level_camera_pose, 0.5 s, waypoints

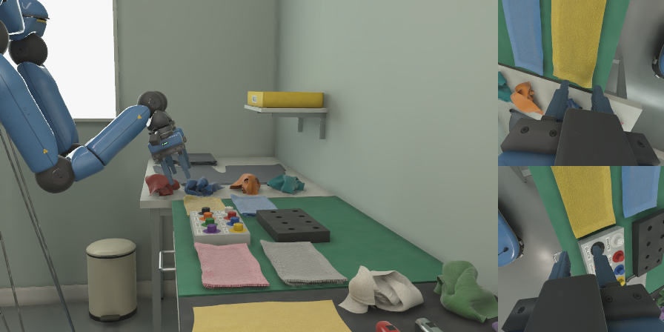R -200 256 1424, 35 94 3, 93 -35 9, 40. L -219 255 1608, 35 94 4, -93 35 -9, 40. Base. Camera 1181, 0 15 99, 100 -1 0
R450564606535594503593465509040 L445564652535594504407535491040 B500500500

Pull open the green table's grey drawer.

R451565606534594503594466509040 L446564652535594504407535491040 B501499500
